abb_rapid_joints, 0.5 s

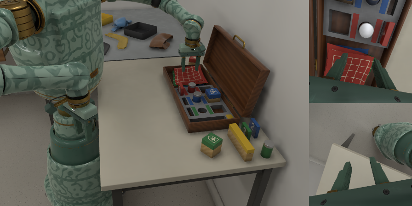R joints 96 77 -118 138 -135 86 -30, 290 -305 945, -1 0 -100, -94 34 1, 40. L joints 72 55 -82 96 -134 96 -47, 474 314 920, 1 0 -100, -86 -51 -1, 55. Torso joints 380. Base. Camera 744 -876 1537, -29 77 -56, 93 36 1
T_ROB_R: MoveAbsJ [96.4,76.6,-117.6,138.1,-134.7,86.0,-30.4], vmax, fine, tool0;
T_ROB_R: g_MoveTo 39.9;
T_ROB_L: MoveAbsJ [71.8,54.6,-81.9,95.7,-133.8,96.1,-47.0], vmax, fine, tool0;
T_ROB_L: g_MoveTo 55.0;
Set_torso [380.3];
Set_base [0.0,0.0,0.0];

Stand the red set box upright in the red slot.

T_ROB_L: MoveAbsJ [68.7,71.8,-80.7,100.5,-125.2,88.0,-67.0], vmax, fine, tool0;
T_ROB_L: g_MoveTo 63.0;
